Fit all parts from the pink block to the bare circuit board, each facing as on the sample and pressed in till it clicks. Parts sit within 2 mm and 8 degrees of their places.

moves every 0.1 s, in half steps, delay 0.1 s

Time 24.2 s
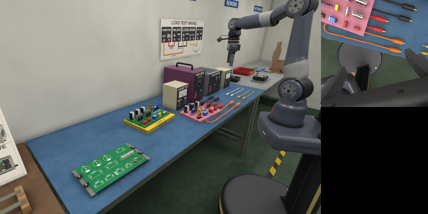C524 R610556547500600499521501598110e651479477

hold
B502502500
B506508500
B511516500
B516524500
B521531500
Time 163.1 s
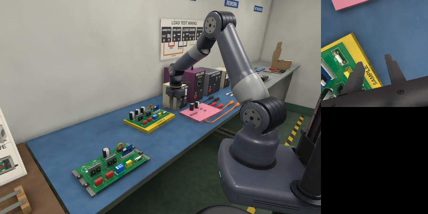C524 R523613499499600499567500426041e555500442

R576500579502502498500
R574500581
R574500579
R574498579
R574498579500502500500
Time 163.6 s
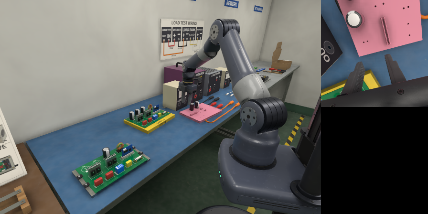C524 R543613521500600500567500425041e564507454

R572500579
R569506574502502500500
R564512567
R547518549
R530524532
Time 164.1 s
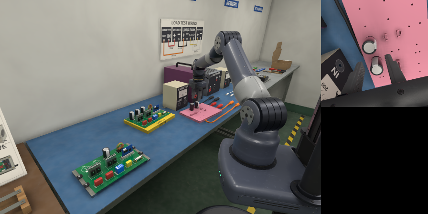C524 R560615539500600500566500424041e572517464

R512514512
hold
R500498498
hold
hold
hold
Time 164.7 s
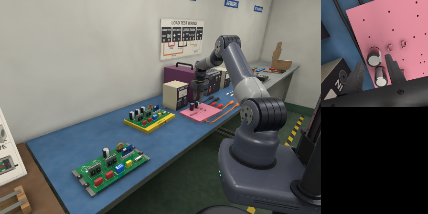C524 R562618542500600500566500424041e573521467

R499498496
R497498496
hold
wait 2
R500518498
R500536498500498500500
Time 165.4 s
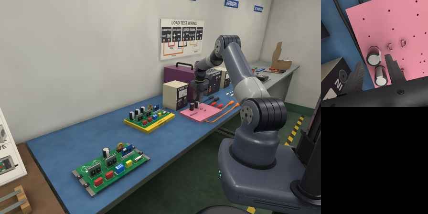C524 R562618542500600500566500424041e573521467

R500540498
R500530500
R500522498
R500512498
R500504498
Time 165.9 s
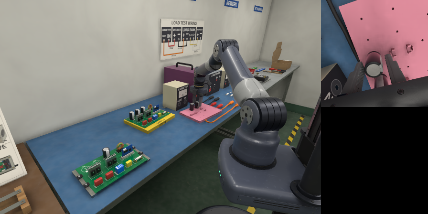C524 R562627542500600500566500425041e573526469

hold
hold
R500498498500500500460
hold
hold
hold
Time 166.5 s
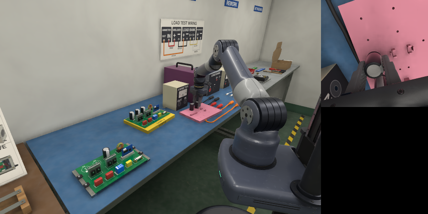C524 R562627542500600500566500425030e573526470

hold
hold
R500474498
R500448498
R497422494
R490412486
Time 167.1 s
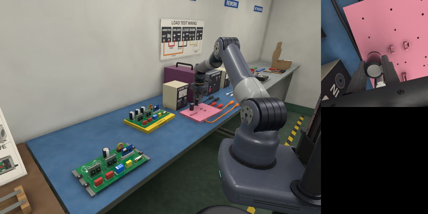C524 R562620542500600500566500425029e573523468

R468424463
R443450436
R431474424
R428488421500498500500
R428496419
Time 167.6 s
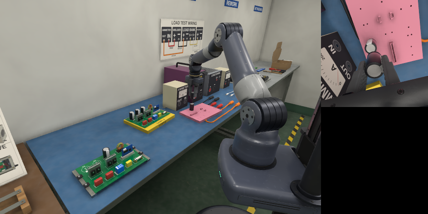C524 R549606528500600500566500425029e568509457

R428498419498498500500
R428500419
R428500419
R430498420
R428498421500498500500
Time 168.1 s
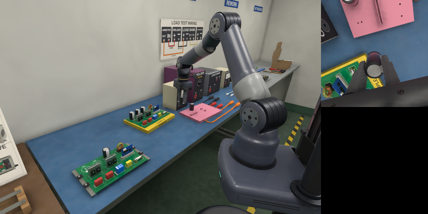C524 R529606506500600500567500426029e560500444

R428498421
R428498419
R428498419
R430500420498498502500
R430498420
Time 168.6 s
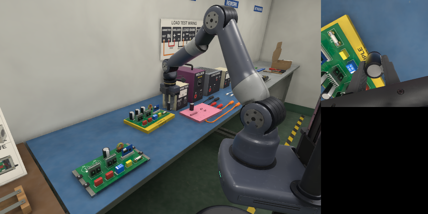C524 R509606484501600500568500427029e551495433

R428498421
R428498421
R428500419
R428500419500498500500
R430498420
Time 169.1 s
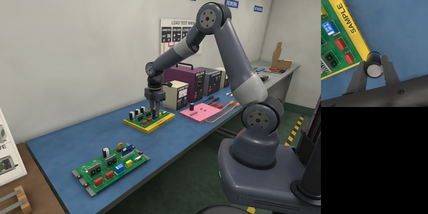C524 R489606462501600500569500427029e543495423

R430498420498498502500
R430498420
R428498421
R428500421
R430500420
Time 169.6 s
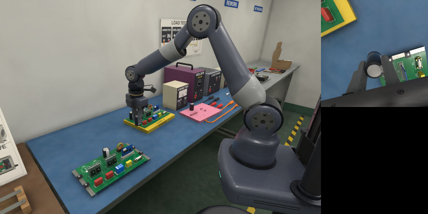C524 R469606440500600500570500428029e533497414

R430498420500498500500
R431498422
R431498422
R432498422
R430502420498498502500
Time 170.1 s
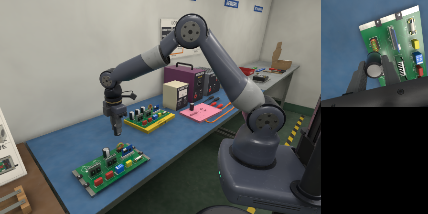C524 R447606417501600501570500429029e519506402

R431510422
R435522427
R453548447
R475568470
R490564487
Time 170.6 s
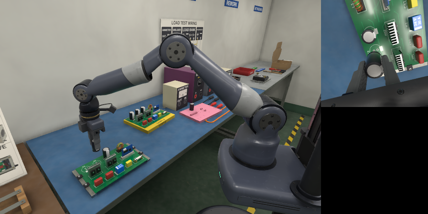C524 R433614401500600500571500429029e509517395

R499548496
R502524502
hold
hold
hold
hold
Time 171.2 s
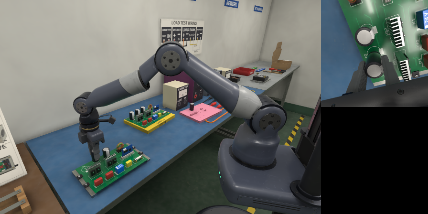C524 R432623400500600500571500429029e506523395

hold
R502498502
R505498503
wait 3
R502508500
R504520497
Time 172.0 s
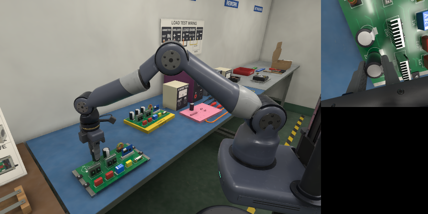C524 R432623400500600500571500429029e506522395

R504520497
R502512500
R497506505
R493506509
R497510505
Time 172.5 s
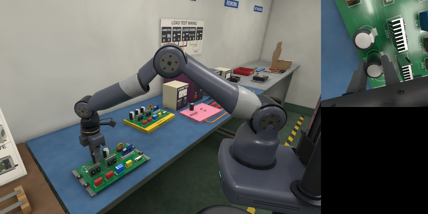C524 R432627400501600500571499430029e505525395

R500516502
R502526500
R502532500
R502532500500500500500
hold
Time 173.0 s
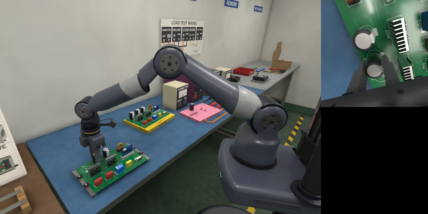C524 R432627400500600500571500430029e504525395

hold
hold
R502510500
R502496500
R502494500
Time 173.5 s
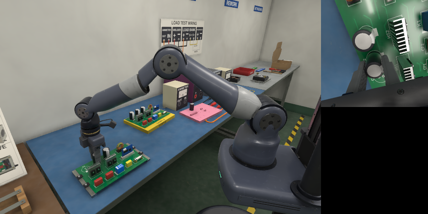C524 R432628400500600500571500430029e504526395

hold
hold
R502494500500500500512
hold
hold
R502498502
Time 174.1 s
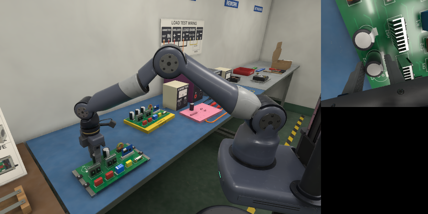C524 R432627400500600500571500430041e505525395

hold
hold
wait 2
R502468502
R507438505500498500500
R527432528500488500500
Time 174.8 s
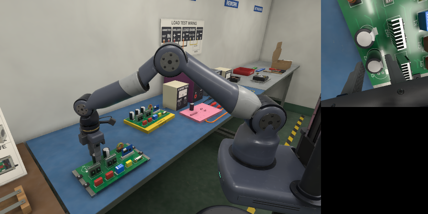C524 R432622400500600500571500430041e505524395

R550446557500480500500
R565466574500476500500
R572484579500474500500
R574494581500474500500
R574498581500474500500
